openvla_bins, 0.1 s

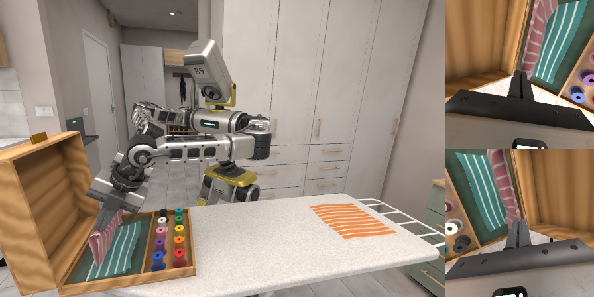R -315 140 608, -47 88 -5, -83 -46 -33, 2. L -284 177 475, -54 82 18, 82 47 32, 2. Base. Camera 1310, 2 -96 -26

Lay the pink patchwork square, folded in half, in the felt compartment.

125 130 128 128 128 128 0 125 130 127 127 128 130 0 128 128 128
